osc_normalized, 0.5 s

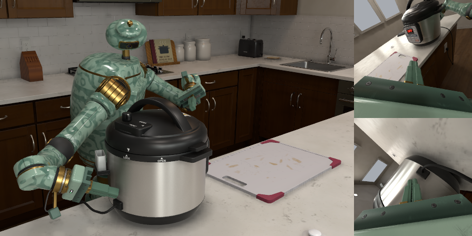R 197 -731 1010, 89 29 -36, -46 49 -74, 1. L 378 -135 1090, 8 -96 -28, -83 9 -55, 0. Camera 432 -1644 1492, -7 96 -28, 100 8 1

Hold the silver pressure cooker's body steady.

[0.039, 0.002, 0.026, 0.004, 0.007, 0.031, 0.91, -0.001, -0.002, 0.000, 0.000, 0.000, -0.001, 0.99]
